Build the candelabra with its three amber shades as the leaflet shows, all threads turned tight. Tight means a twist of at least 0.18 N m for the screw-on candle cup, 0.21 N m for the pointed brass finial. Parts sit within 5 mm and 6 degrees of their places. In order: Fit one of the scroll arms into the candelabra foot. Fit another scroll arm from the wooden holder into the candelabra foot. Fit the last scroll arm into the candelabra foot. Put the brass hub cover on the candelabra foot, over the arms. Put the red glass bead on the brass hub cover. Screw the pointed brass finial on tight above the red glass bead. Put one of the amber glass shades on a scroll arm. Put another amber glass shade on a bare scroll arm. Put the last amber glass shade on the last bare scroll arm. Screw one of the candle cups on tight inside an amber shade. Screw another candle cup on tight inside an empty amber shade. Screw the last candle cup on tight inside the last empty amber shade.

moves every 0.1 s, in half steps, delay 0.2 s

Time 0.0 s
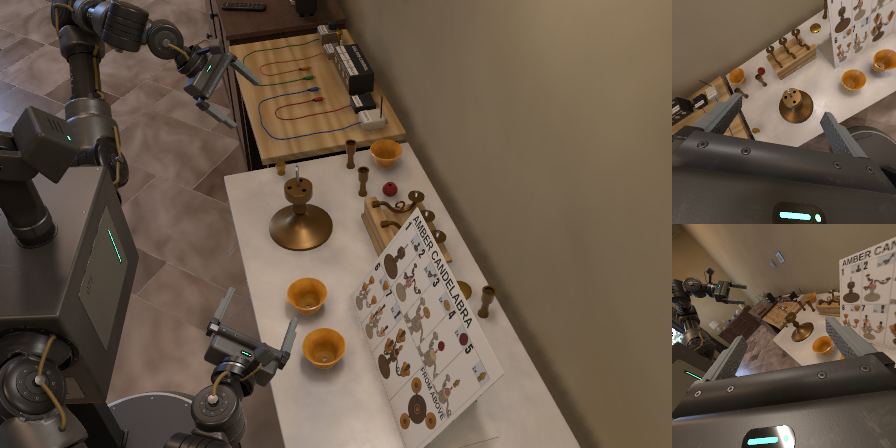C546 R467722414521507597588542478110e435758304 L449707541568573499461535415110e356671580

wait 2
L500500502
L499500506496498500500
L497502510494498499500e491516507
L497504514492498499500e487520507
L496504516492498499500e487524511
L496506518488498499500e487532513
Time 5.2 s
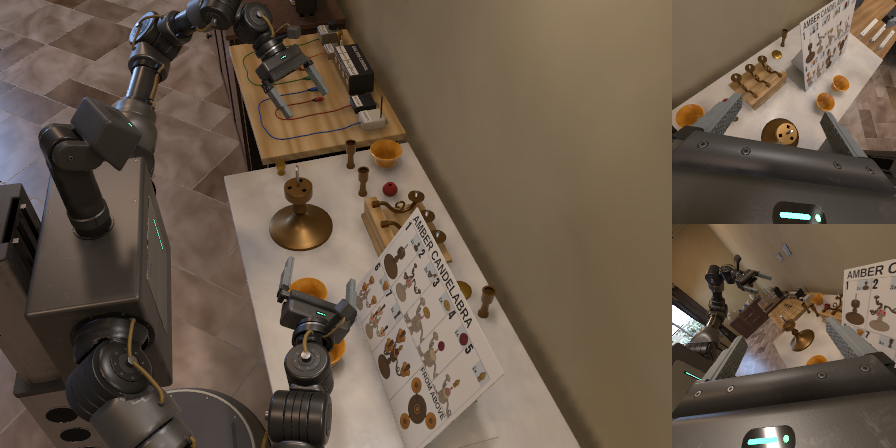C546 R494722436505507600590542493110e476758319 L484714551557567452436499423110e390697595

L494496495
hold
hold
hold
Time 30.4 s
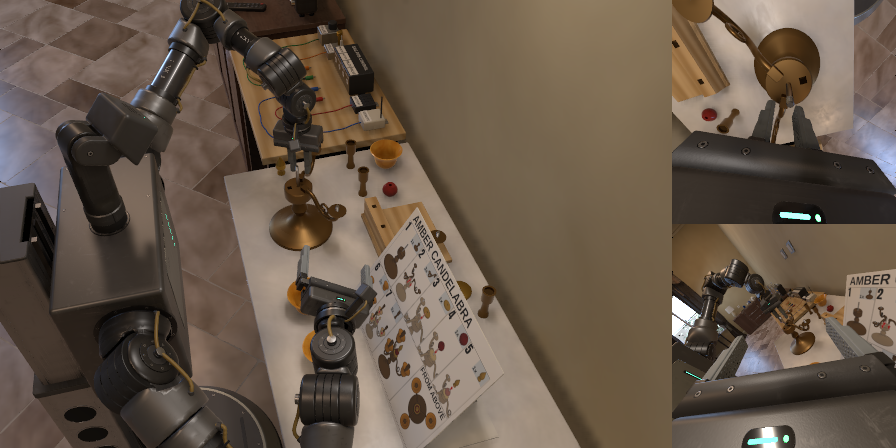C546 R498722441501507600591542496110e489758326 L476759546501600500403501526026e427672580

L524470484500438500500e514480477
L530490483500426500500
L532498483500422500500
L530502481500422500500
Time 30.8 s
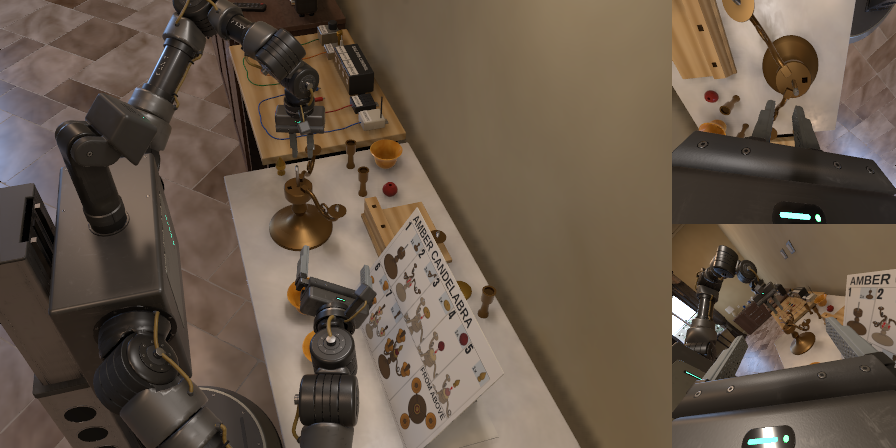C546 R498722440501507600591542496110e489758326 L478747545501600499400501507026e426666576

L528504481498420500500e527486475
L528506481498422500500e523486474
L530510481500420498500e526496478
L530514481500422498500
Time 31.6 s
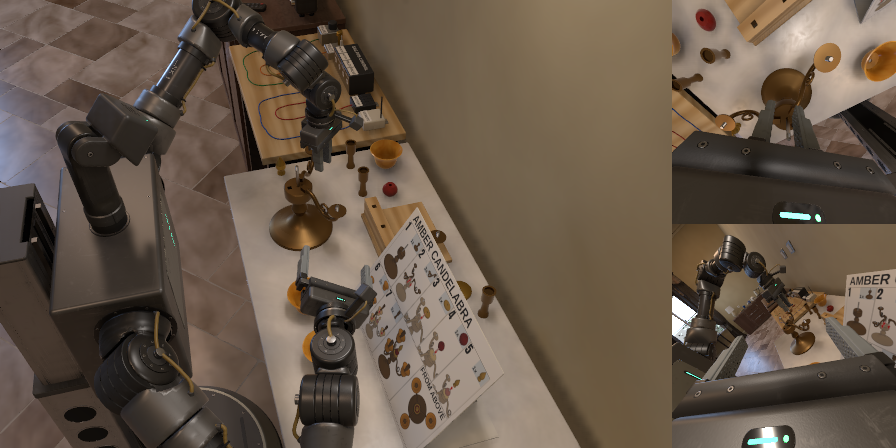C546 R498722440501507600591542496110e489758326 L491749537501600500449500414026e438666568

L530516481500420498500e530512485
L528514483500420498500e530510481
L528514483500420498500e529502475
L528514481500420498500e527500473
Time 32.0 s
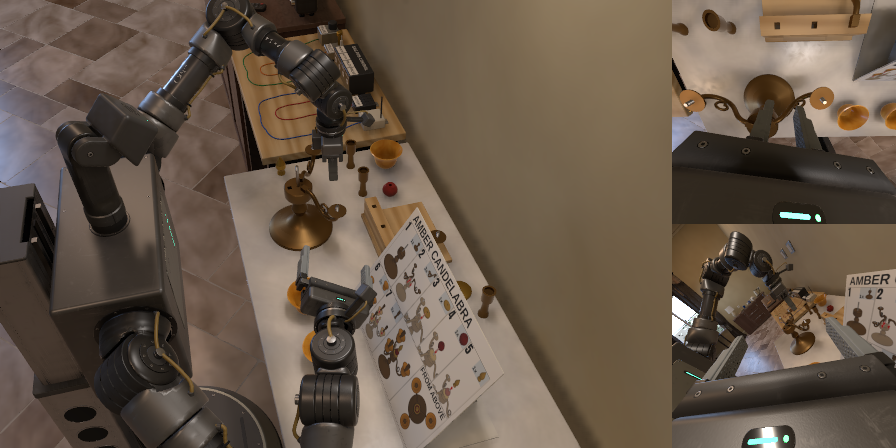C546 R498722440501507600591542496110e489758326 L497752533502600501502501400029e445669565

L530514481500422500500e529504473
L530514481500422500500e533514475
L530514483500420498500e532518477
L530514481500420498500e529510473
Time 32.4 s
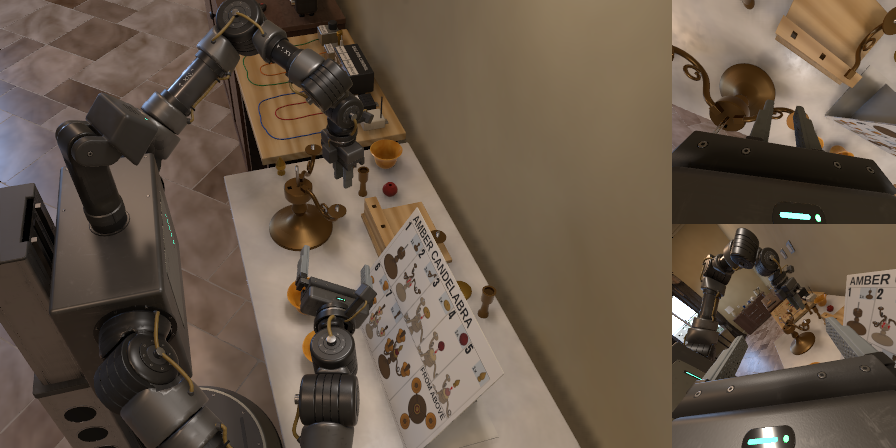C546 R498722440501507600591542496110e489758326 L504755529502600502560500420029e451670559

L528514483500422500500e527504467
L528514481502422500500e529508467
L528516481502420500500e531518471
L528516481502420498500e531522473
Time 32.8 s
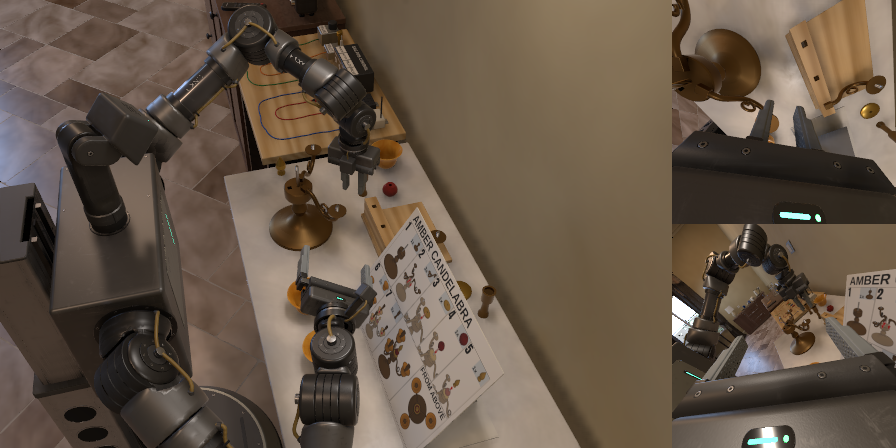C546 R498722441501507600591542496110e489758326 L510758526501600503593500464029e457672553

L528516483500422500500e525512468
L528514483500422500500e525512466
L530514481502420500500e527520469
L528516479502420500500e527520469
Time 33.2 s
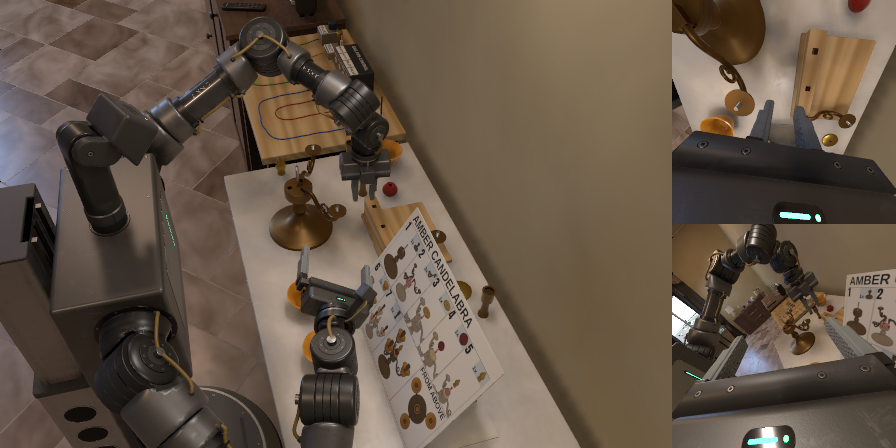C546 R499722441501507600591542496110e489758326 L515761522499600504599500512029e463675547

L528516481500422500503e525516466
L528516483500422500500e523520470
L528516481500422500500e523520468
L528516481502422500500e522518464
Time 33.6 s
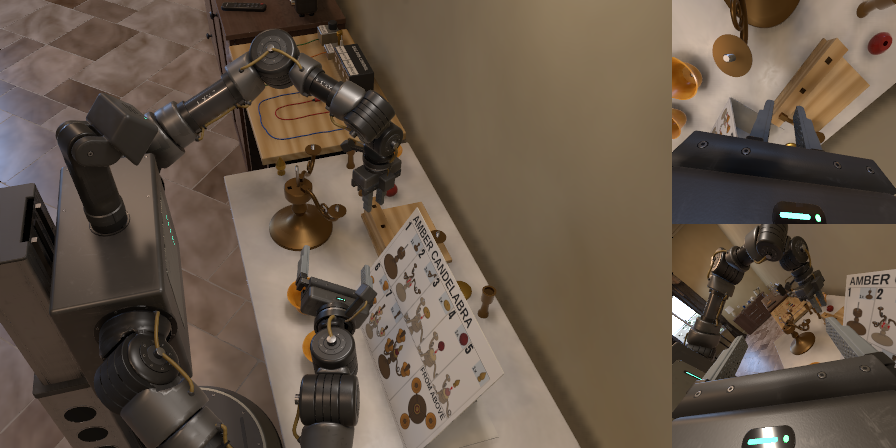C546 R499722441501507600591542496110e489758326 L521765518496600503573501568029e469679540

L530516481502420500500e524524464
L530516479500420500500e521526468
L528516481500422500500e519524470
L524514484500434500500e517522474
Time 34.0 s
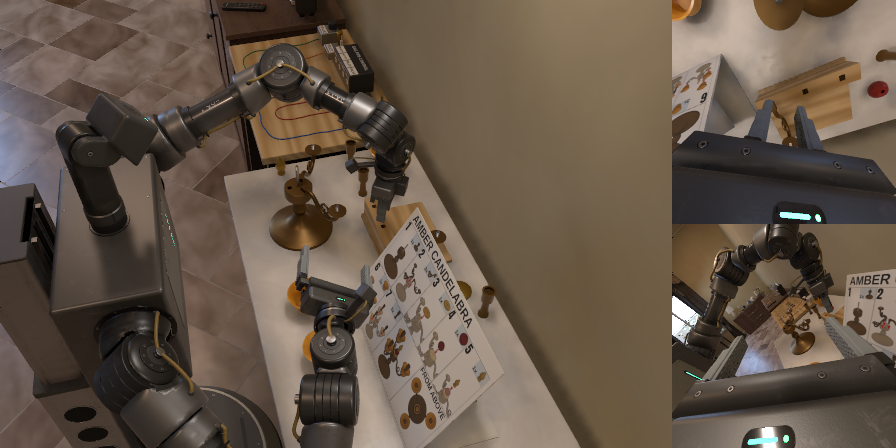C546 R498722441501507600591542496110e489758326 L527768514495600501526500596032e474683533

L519510488500448500500
L511506491500470500500
hold
hold
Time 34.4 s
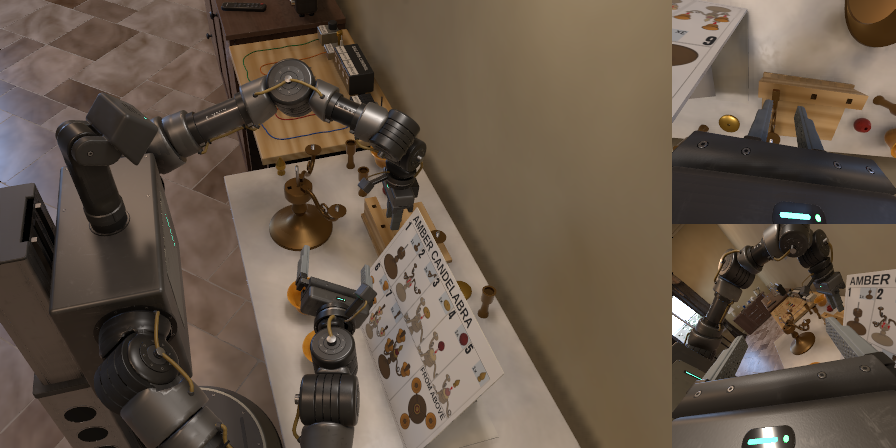C546 R498722441501507600591542496110e489758326 L532771510494600499479500598032e477688528

hold
hold
L502512498
L502526496
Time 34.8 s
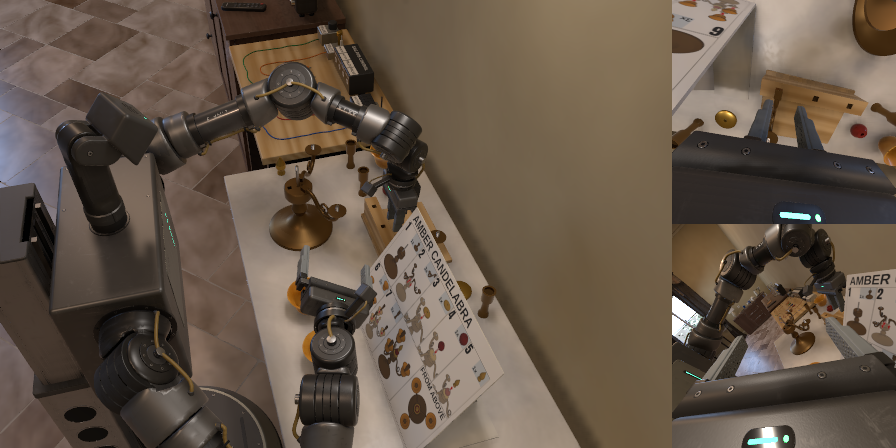C546 R498722441501507600591542496110e489758326 L533771510494600499474500597032e478689527

L503542494500498498500
L505552492
L505556492
L503552492
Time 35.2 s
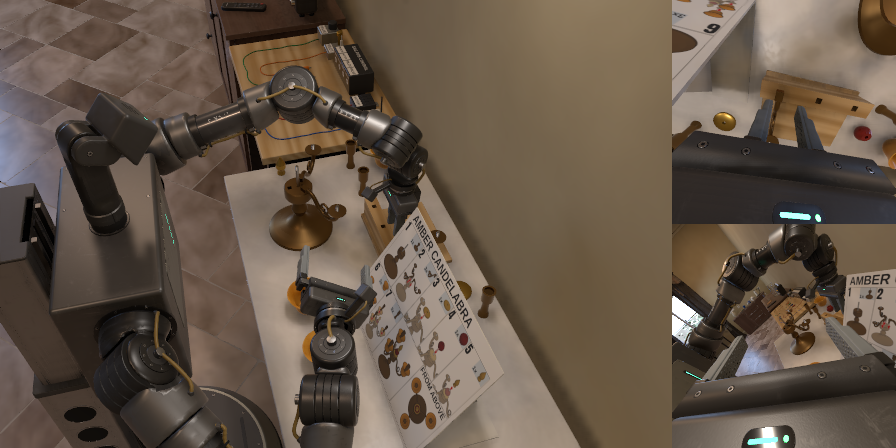C546 R498722440501507600591542496110e489758326 L533776509495600499474500597032e478692527

L503542494
L500530496500500500468
L500516500
L498508500
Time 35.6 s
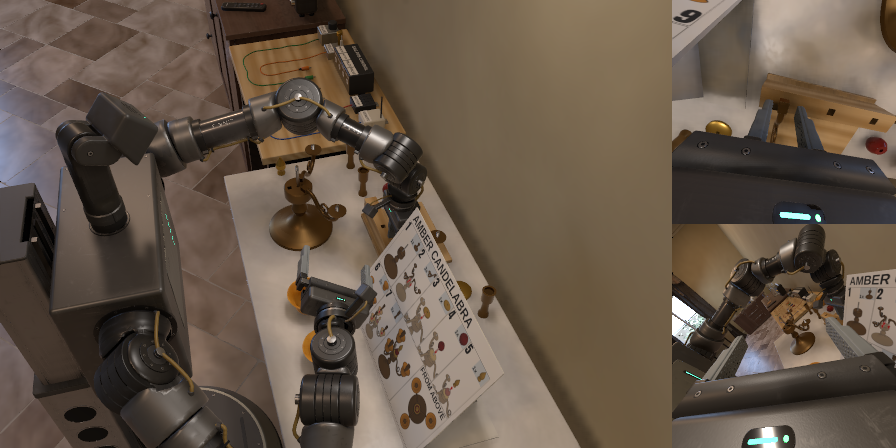C546 R498722440501507600591542496110e489758326 L534786508495600499474500596032e480699527

L500502500
hold
hold
hold
hold
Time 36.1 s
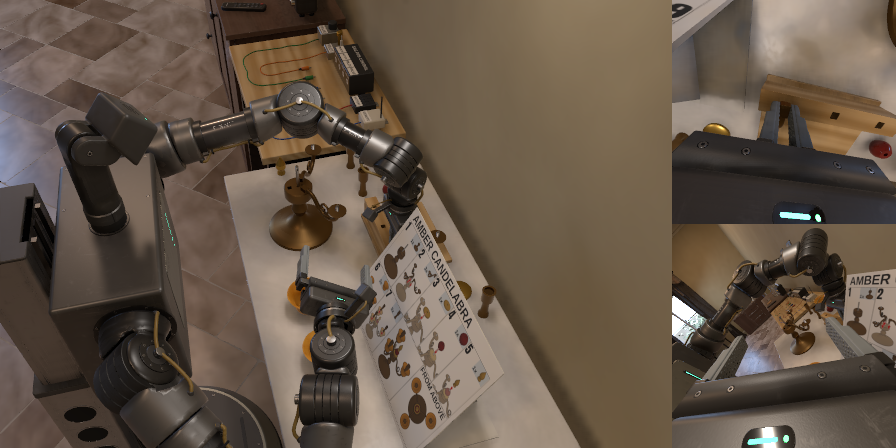C546 R498722440501507600591542496110e489758326 L534788508495600499473500596014e481701527

L500490500
L500476500
L500456500
L500446500e490458497
L497440506e488454501
L497442510
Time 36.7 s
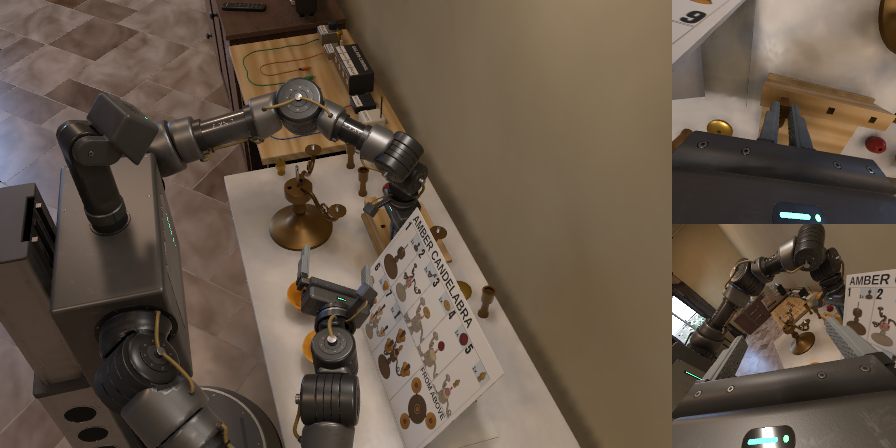C546 R499722441501507600591542496110e489758326 L534783508495600498473500596014e480698527

L497452514
L497466512
L497480508
hold
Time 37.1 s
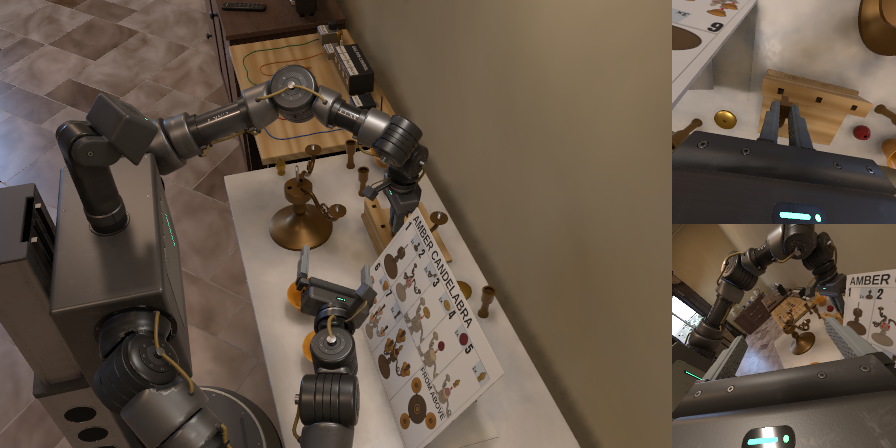C546 R498722441501507600591542496110e489758326 L534773509495600499473500596014e478690527

hold
hold
L492482503500510498500
L483462506500522498500
L473432513500538498500
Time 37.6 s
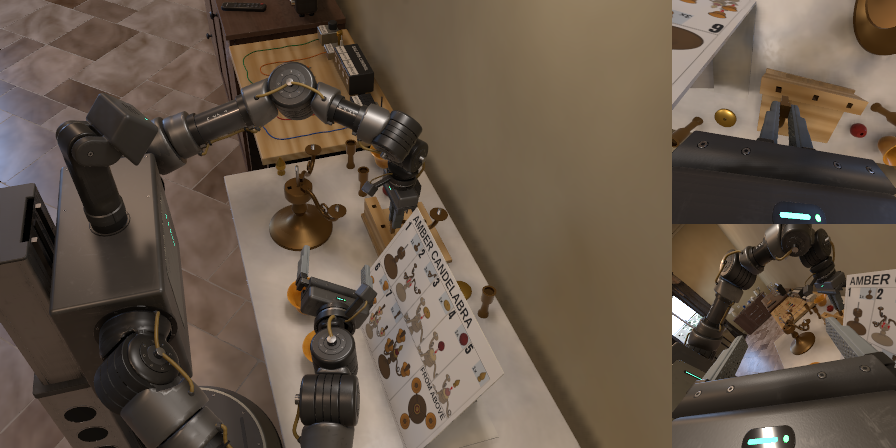C546 R499722441501507600591542496110e489758326 L533771510495600499474500596014e478689527

L464416517502550498500e458418514
L460404518502556498500e449404511
L456402518500558498500e447410511
L458408518500556498500e449424511
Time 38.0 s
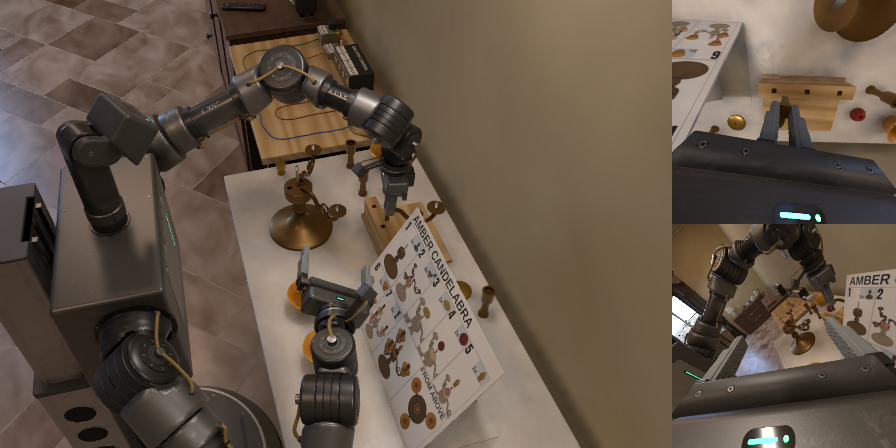C546 R499722441501507600591542496110e489758326 L529760512496600500497500600014e472679531

L460422518500554500500e451436509
L460440520500556500500e452446513
L458458520500558500500e457460526
L456476520500560498500
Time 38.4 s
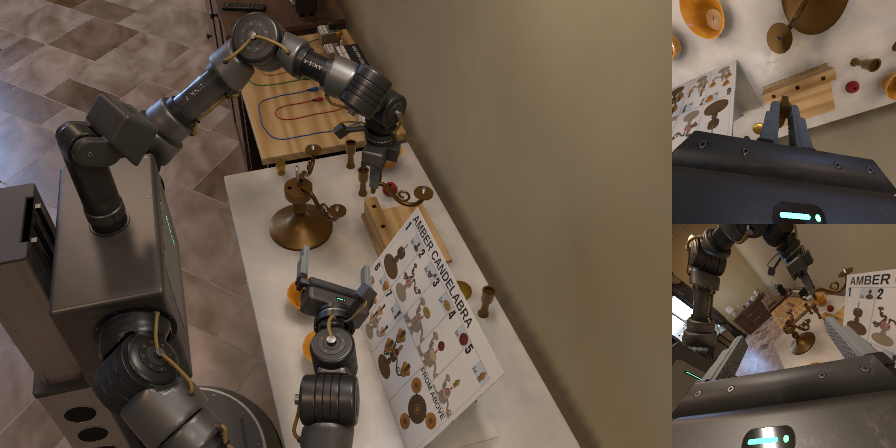C546 R498722440501507600591542496110e489758326 L521744516497600502532499595014e462662533

L456488520500562498500
L456496520498562498500
L456498520498562500500
L456498520498562500500
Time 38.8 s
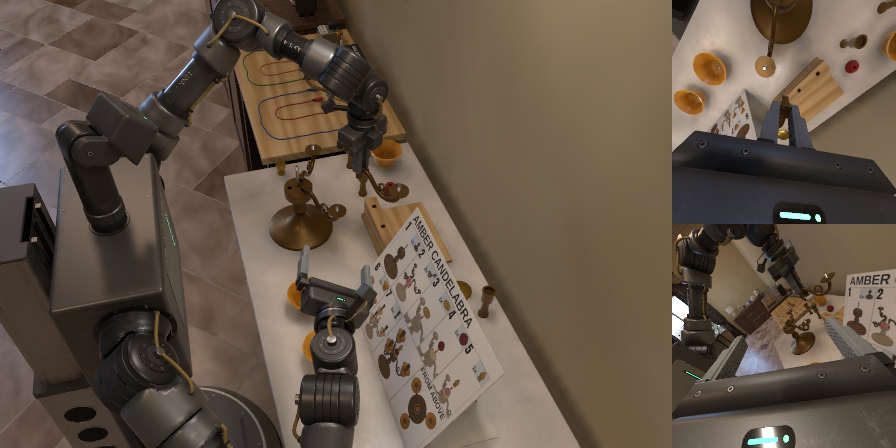C546 R498722441501507600591542496110e489758326 L511736520498600503572499570014e453655539

L456496520500564500500
L454498520500564500500
L454498520498562500500e465504545
L456498520498562500500e465508549
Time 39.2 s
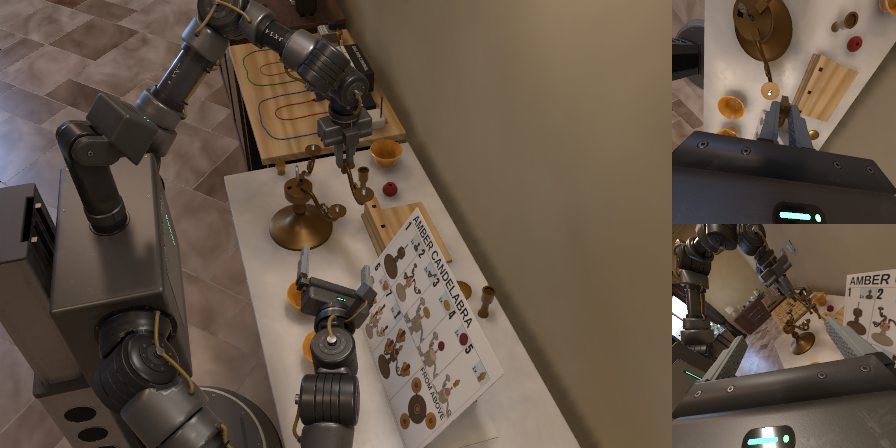C546 R499722441501507600591542496110e489758326 L502736524500600503595499532014e445652547

L456498520498562500500e462502540
L456496520498562500500
L454496518498562500500
L454496518498564500500e462504534
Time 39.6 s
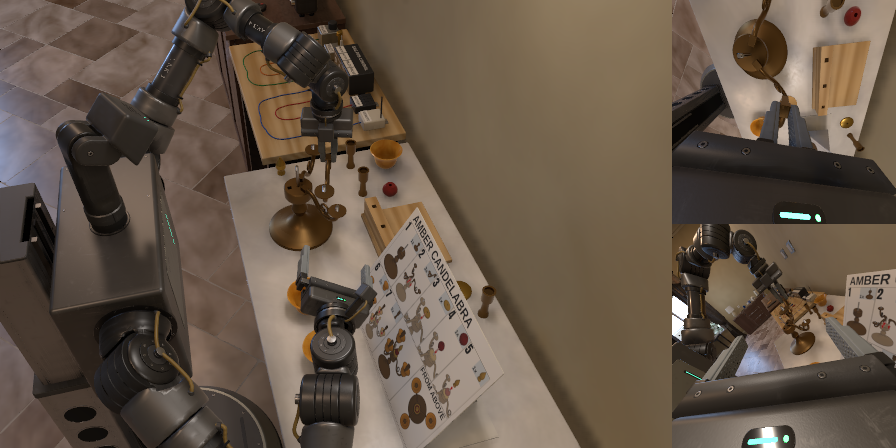C546 R499722441501507600591542496110e489758326 L493736528501600503599499487014e437652555

L454498520500562502500e466512537
L454498520500562502500e464510535
L456498520500562502500e461506528
L454498518498564502500e457502526
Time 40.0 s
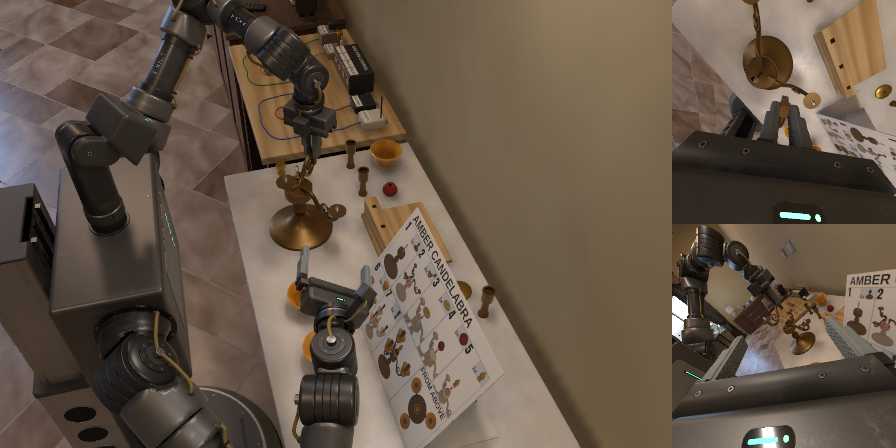C546 R498722440501507600591542496110e489758326 L484735532502600502584499446014e429653562

L454498518498562502500e457502524
L454502520500560502500
L460508518500556502500
L473520511500538502500
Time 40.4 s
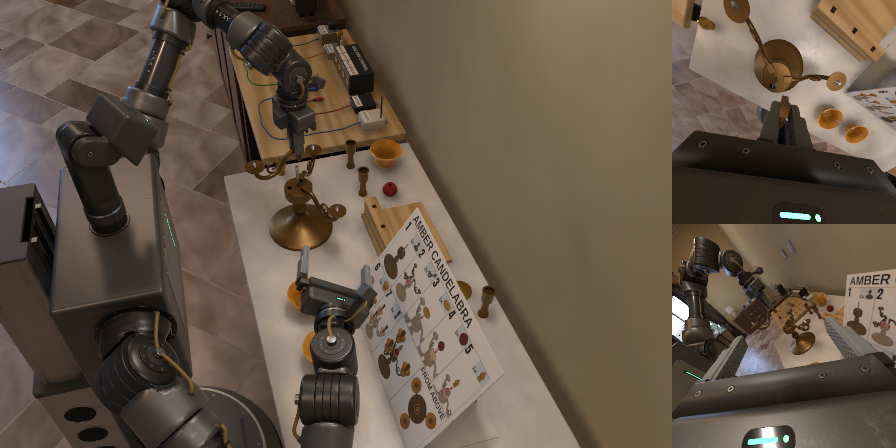C546 R498722440501507600591542496110e489758326 L475735536501600500553500415014e420654568

L487528505500518502500
L496528500
L500518500
L498508500
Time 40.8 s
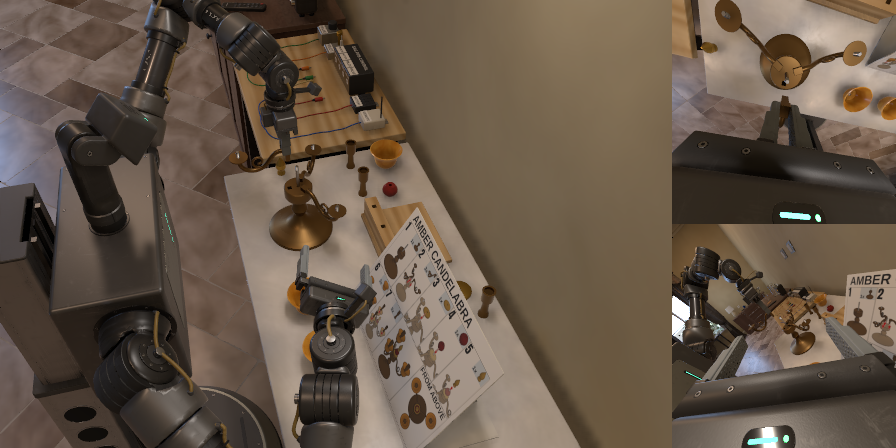C546 R498722441501507600591542496110e489758326 L469739539501600500527500404014e417656572

L498502500
hold
hold
L500498500498500502500
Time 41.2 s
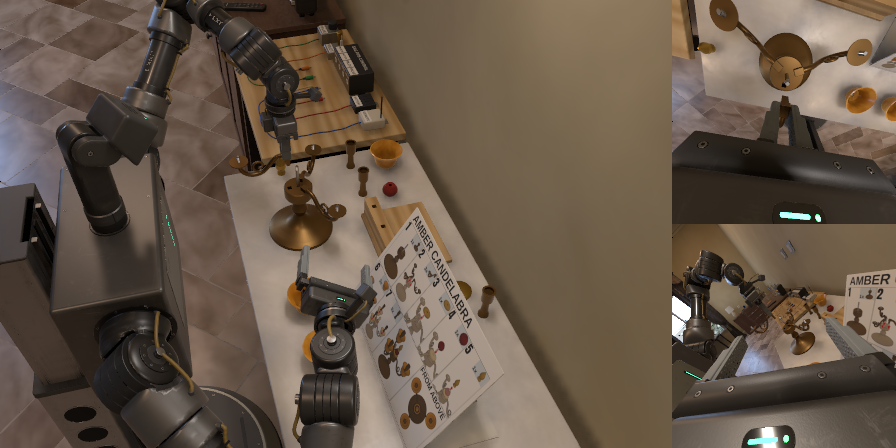C546 R498722441501507600591542496110e489758326 L469742539501600500526500404014e418658573

L500498500
hold
L498506500
L498520498502500502500
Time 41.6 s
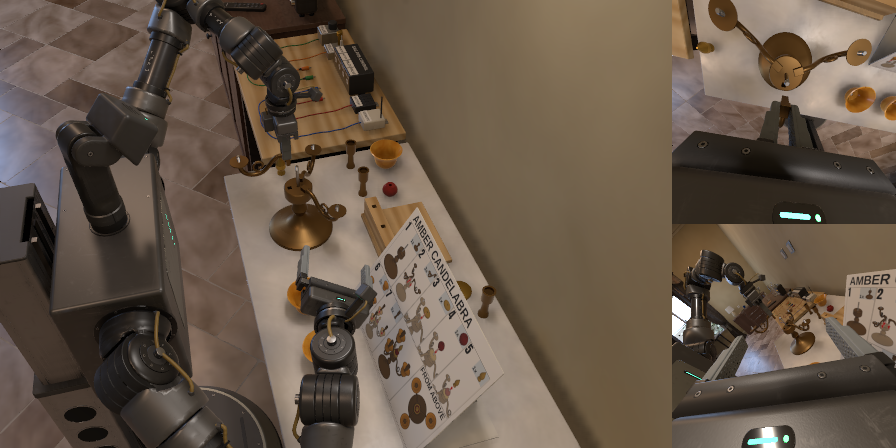C546 R498722441501507600591542496110e489758326 L469742539500600500526499404014e417658573

L498538498502500504500
L500552500e528538519
L500560500e530546523
L498560502e524540518
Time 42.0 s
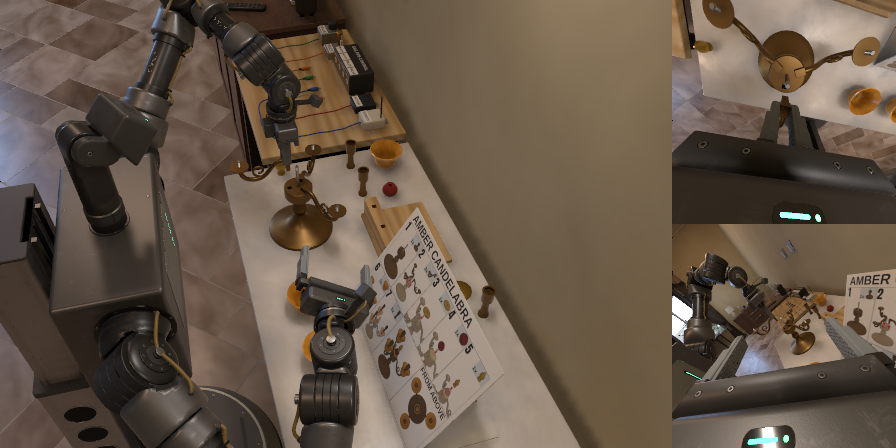C546 R498722440501507600591542496110e489758326 L469747538499600501527501404014e420660573

L498548500e519524510
L498534498e511516509
L500520498e508510505
L498514500e506508503
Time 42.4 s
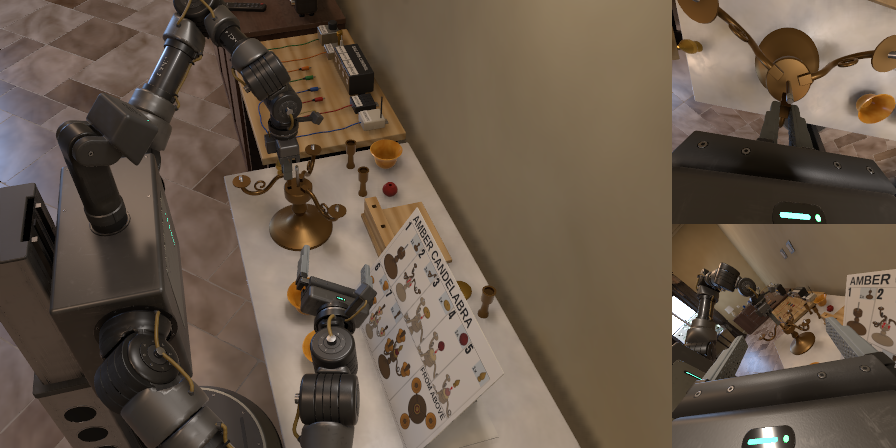C546 R498722441501507600591542496110e489758326 L469759539499600500527501404014e425668577

L500510500e502502504
hold
hold
hold
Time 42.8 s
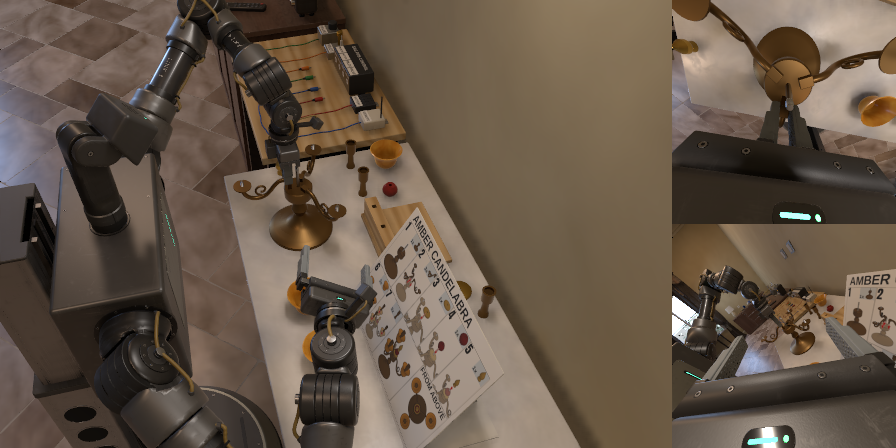C546 R498722441501507600591542496110e489758326 L469762539499600500527500404014e427669578

hold
L498508500
L498518500e509522509
L498526500e513532513
L500524500e511530515
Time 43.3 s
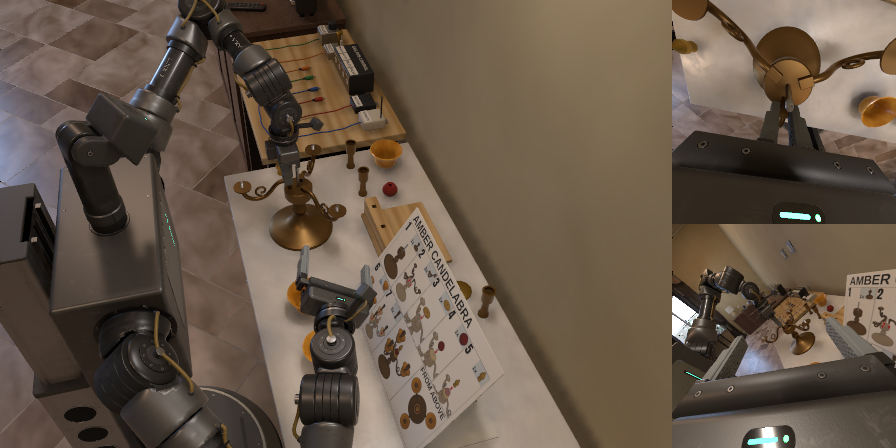C546 R498722441501507600591542496110e489758326 L469763539499600500527501404014e427670578

L500516500e507516507
L498508500500500500512
hold
hold
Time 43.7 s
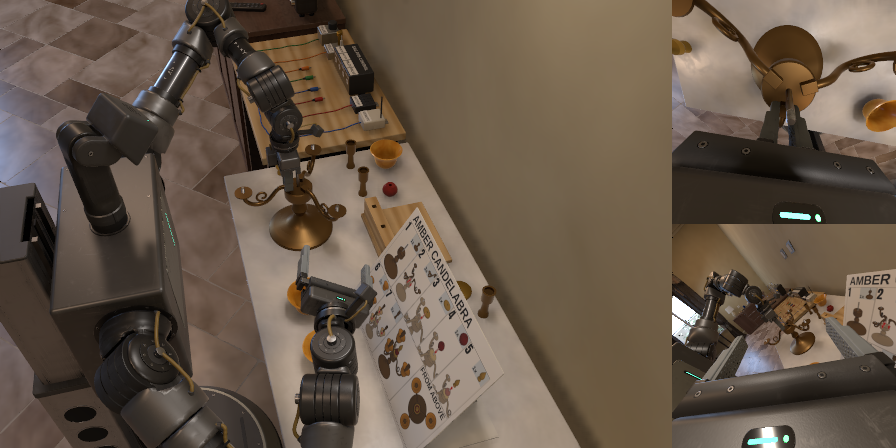C546 R499722441501507600591542496110e489758326 L469767539499600500526500404014e429675580

L500500500
hold
hold
hold
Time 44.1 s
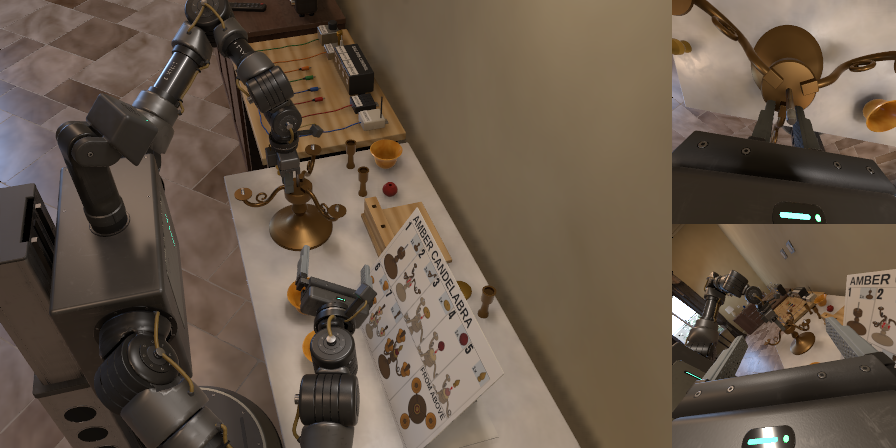C546 R498722441501507600591542496110e489758326 L469767539499600500527500404026e429675580

L500484500
L500466500
L502450498
L508440497500502498500
L529428491501510492500
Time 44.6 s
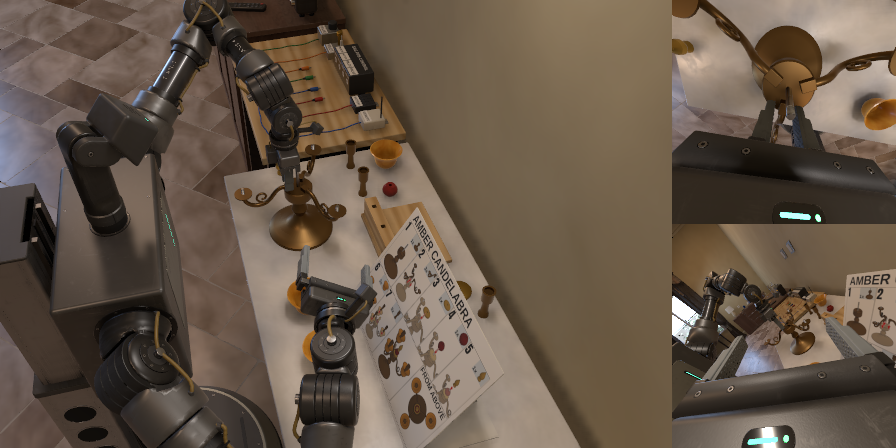C546 R499722441501507600591542496110e489758326 L469764539499600500526500404026e428674579

L550422485503518486509e495452471
L571442477504526480500e513462467
L583470470504530476514e527480473
L587498470502530476500e536502481
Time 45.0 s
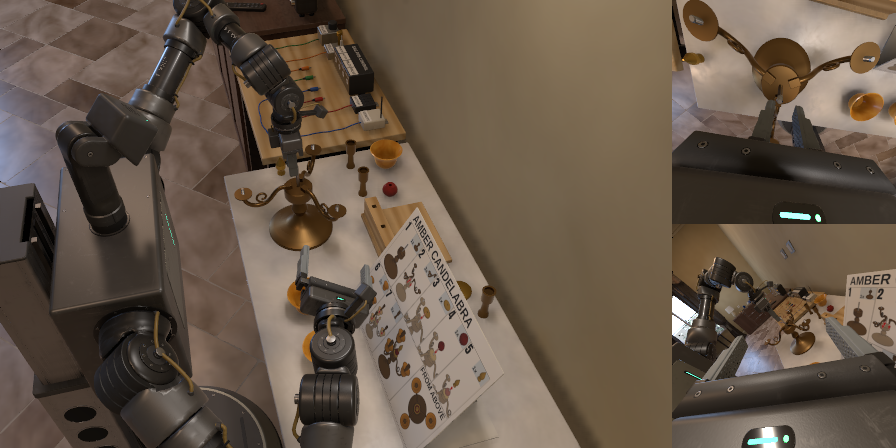C546 R498722441501507600591542496110e489758326 L474751537504600501520500402026e426667576

L591508471500532476506e538512486
L591514471499532474500e537520492
L590514469497532474505
L590514467495532473500
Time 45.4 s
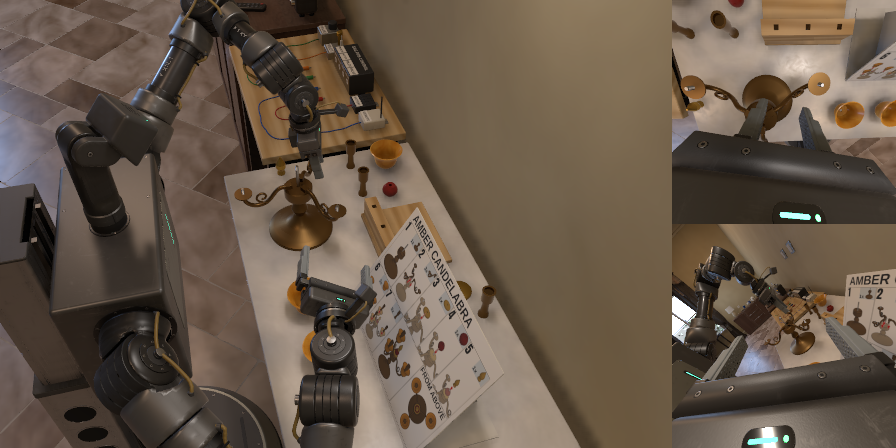C546 R498722440501507600591542496110e489758326 L491747531520598500499500400046e432665571

L590514467495532473506
L590514467493532473500
L590514467492532475505
L588514467490532475500e530542503
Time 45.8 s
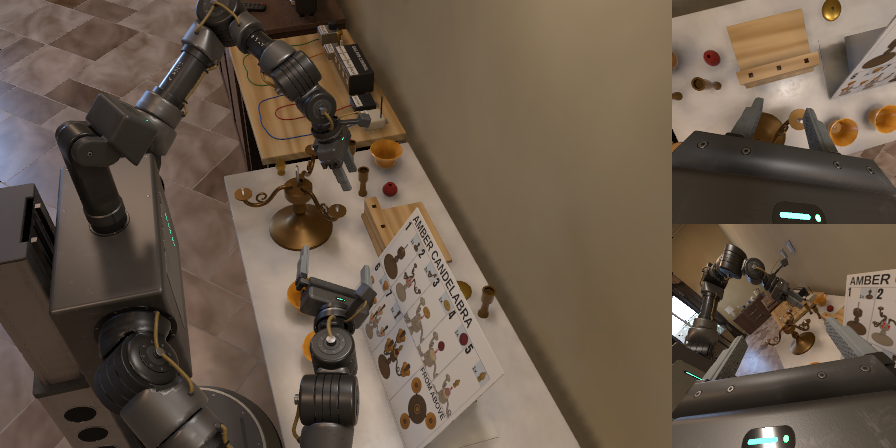C546 R498722440501507600591542496110e489758326 L507750525534594492479500402056e439671571

L588514465488532475505e530544501
L586514464486532475500
L586512464486532477505
L582510468486530479500
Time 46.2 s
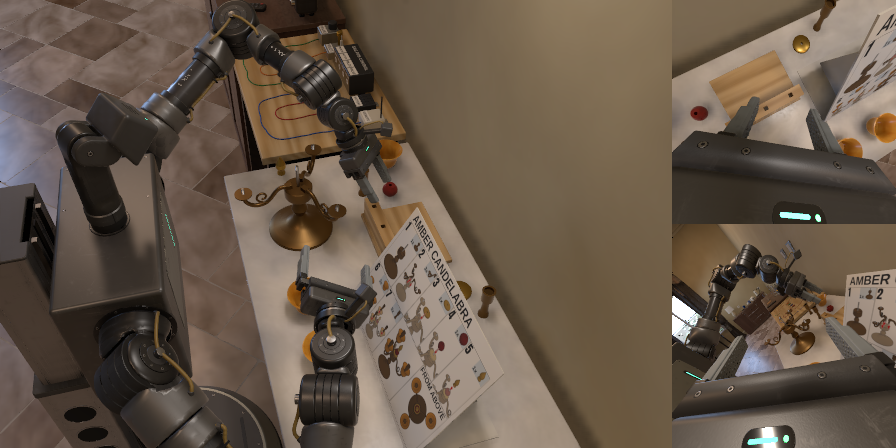C546 R498722441501507600591542496110e489758326 L527753518547585476455500411067e446679571

L573510469486528481500
L555510475487522485500
L540508482491514489500
L525514486
